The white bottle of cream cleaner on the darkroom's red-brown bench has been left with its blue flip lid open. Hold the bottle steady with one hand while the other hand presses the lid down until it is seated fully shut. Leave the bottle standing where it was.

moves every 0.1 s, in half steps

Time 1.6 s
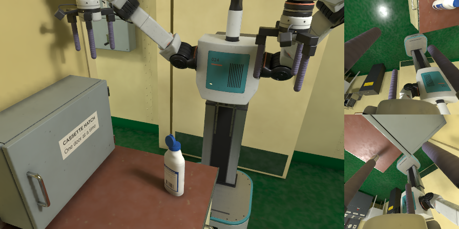C530 R441563466500600500405500532116e454535557 L578566413500600500405500532116e644525485

R504498502 L503498503
R512504497499496502500 L494508499500502504500
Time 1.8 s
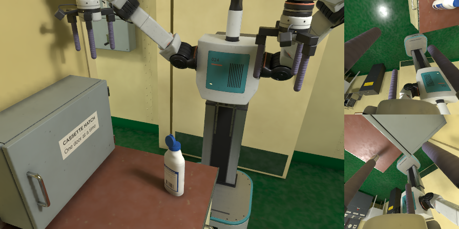C530 R441564466500600500405500531116e454535557 L578566413500600500405500532116e644525485

R526514485498488504500 L480524496503508514500
R540524472499482506500 L467544490506514522500
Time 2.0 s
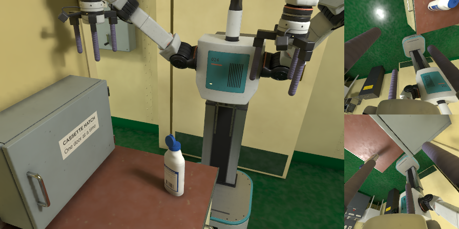C530 R444566464499600499403499526116e453536557 L575570413493600502407493536116e645527483

R553532462499478506473 L457556488505516528500
R560538460499474506500 L451562488506518531500
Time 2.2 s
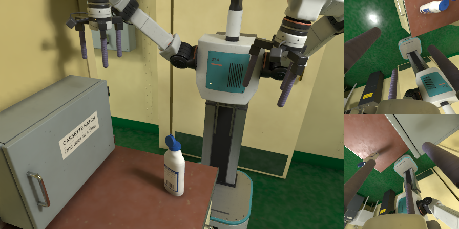C530 R450570459496600499402496517112e454537554 L569577411483598505411482541116e648530479

R560538462497472507460 L450560490507520534500e524556449
R558536462497472507460 L449558491507520534500e522560448
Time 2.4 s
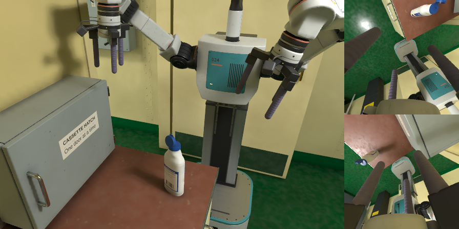C530 R457574454493600498400493506068e454538551 L564584410472595510417471547116e650536474

R558538462498474506460 L449558491507518534500e516560452
R558540462498474506500 L447558493507518534500e509562454
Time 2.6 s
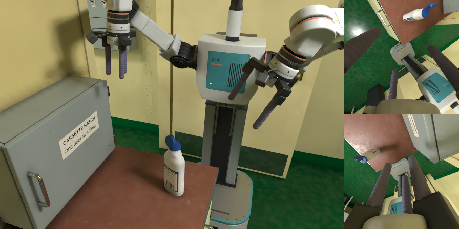C530 R463579450491600497400491496035e454539548 L558590408461591515425459552116e652542469

R556540461497474507464 L447560493507518534500e504566454
R556538461497472507500 L449560493506520533500e499568456
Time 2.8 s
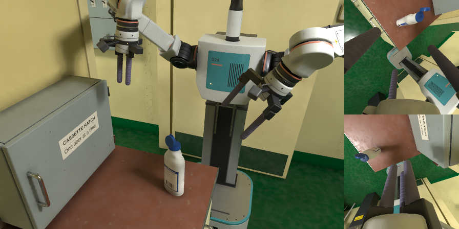C530 R469584445488599495402487486009e455540544 L552597407452585520434449556116e653549465

R558538462497472507500 L450558494506520533500e495572456
R558538462497474507500 L450558496507518534500
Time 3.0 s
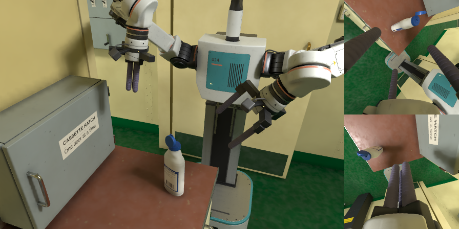C530 R475588440486599493404484476010e457541540 L546604407444578527445441559116e653556460

R558538462498474506500 L451558497507518534500
R558538462499472506500 L451558497507518534500
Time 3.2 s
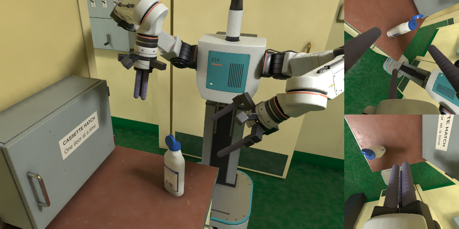C530 R482592436484598491408482466010e459542536 L541610406437570533458433561116e652564456

R556536461499472508500 L451558499507518534500
R557534459497474507500 L452558499507518534500
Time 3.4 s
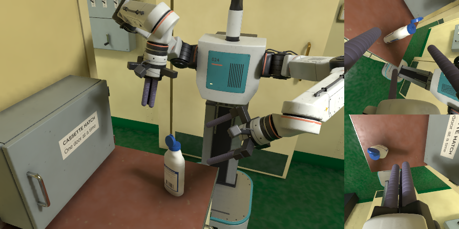C530 R488597431482598489412479457010e462542531 L535617405431560540471426561116e649572452

R558534460498474506500 L454558502506518531500
R558534460498474506500 L456558507506518531500
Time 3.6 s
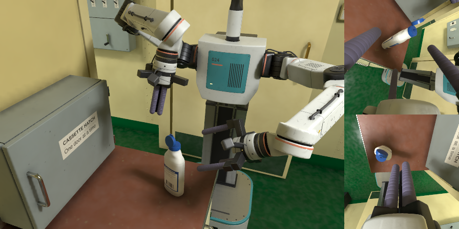C530 R494601426481597487418477448010e465544526 L530624405428551547484422561116e644581449

R558530460497472507500 L456558512507518534500
R552524465498476506500 L464550513505516528500
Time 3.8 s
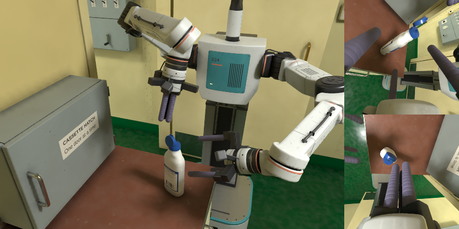C530 R501604421480597484424474440010e468545521 L526630406426541553498419559116e638590448

R539516475497484503500 L475536513505512519500
R521506487497490503500 L486518512502506512500
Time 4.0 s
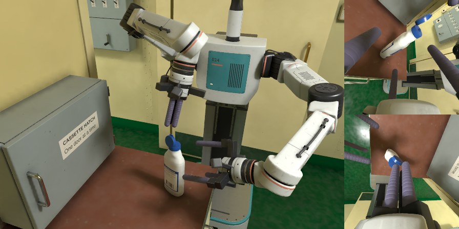C530 R504606419479596482427473437010e471546518 L523634407425535557506419558116e634597447

R507500499
L499498506500500500500
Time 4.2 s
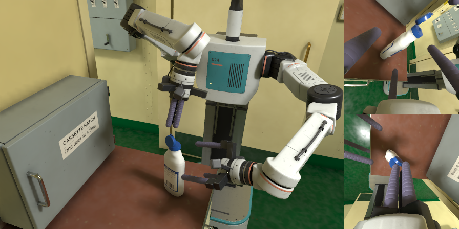C530 R505606418479596482428472436010e472546518 L523634407425534557507419558116e633598447

R500498504
hold
